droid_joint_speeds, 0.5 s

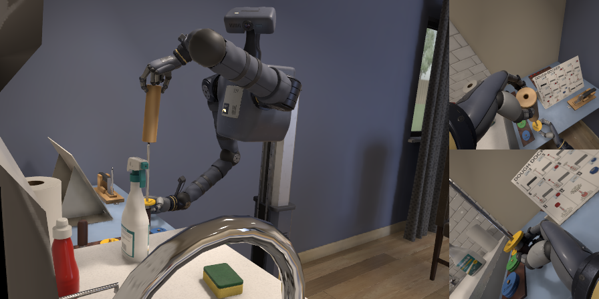R joints -23 7 -13 84 -13 35 95, 397 -89 71, 52 85 -3, 85 -51 16, 22, tips 15 28 124, 21 65 126, 6 66 126, -11 63 122, -28 61 109. L joints 107 17 -74 125 69 -91 116, 388 -84 511, 6 -41 -91, -100 1 -7, 43, tips 16 -16 125, 23 -74 125, 6 -74 125, -10 -43 56, -22 -42 51. Torso joints 867. Base. Camera 788 1162 535, -48 -86 -17, -88 48 7

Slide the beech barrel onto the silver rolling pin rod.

[0.00, 0.00, 0.00, 0.00, 0.00, 0.00, 0.00, 0.93, 0.000, 0.000, 0.000, 0.000, 0.000, 0.000, 0.000, 0.000, 0.000, 0.000, 0.000, 0.000, 0.000, 0.000, 0.000, 0.01, -0.01, -0.06, 0.07, -0.05, 0.01, 0.08, 0.71, 0.000, 0.000, 0.000, 0.000, 0.000, 0.000, 0.000, 0.000, 0.000, 0.000, 0.000, 0.000, 0.000, 0.000, 0.000, 0.000, 0.000, 0.000, 0.000]
